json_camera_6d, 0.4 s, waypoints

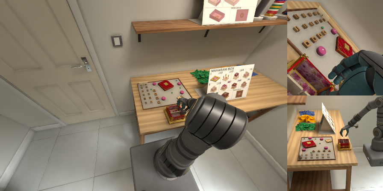R 260 80 687, -1 61 79, -21 -78 59, 23, tips 13 22 104, 18 57 106, 4 57 105. Base. Camera 692, 0 -67 -75
{"arm": {"position": [0.260, 0.080, 0.687], "rotation": [-0.977, 0.163, -0.135, -0.211, -0.778, 0.592], "gripper": 0.023, "thumb": [0.013, 0.022, 0.104], "index": [0.018, 0.057, 0.106], "middle": [0.004, 0.057, 0.105]}, "base": [0.000, 0.000, 0.000]}

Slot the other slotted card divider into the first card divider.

{"arm": {"position": [0.260, 0.065, 0.671], "rotation": [-0.977, 0.163, -0.134, -0.211, -0.778, 0.592], "gripper": 0.023, "thumb": [0.013, 0.022, 0.104], "index": [0.018, 0.057, 0.106], "middle": [0.004, 0.058, 0.105]}, "base": [0.000, 0.000, 0.000]}
